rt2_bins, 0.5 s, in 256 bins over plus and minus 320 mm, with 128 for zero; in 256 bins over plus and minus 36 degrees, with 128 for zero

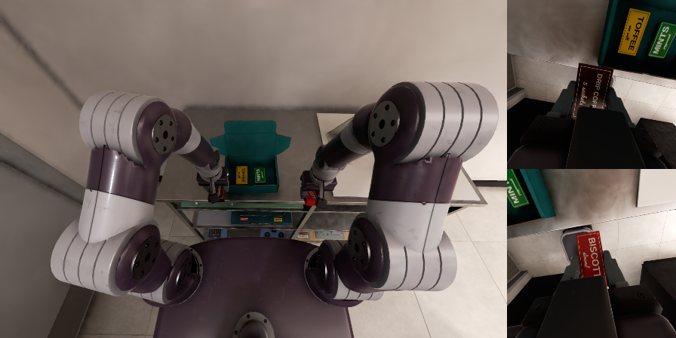R 314 -198 160, 3 -1 -100, 0 -100 1, 44. L 353 133 133, 10 1 -99, 1 -100 -1, 57. Base. Head 0 57. Camera 12 -1 785, 54 0 -84, 0 -100 0

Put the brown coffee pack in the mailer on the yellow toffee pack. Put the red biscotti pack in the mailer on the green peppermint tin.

0 128 128 128 128 128 128 142 161 100 122 128 104 131 107 128 128 128 128 128
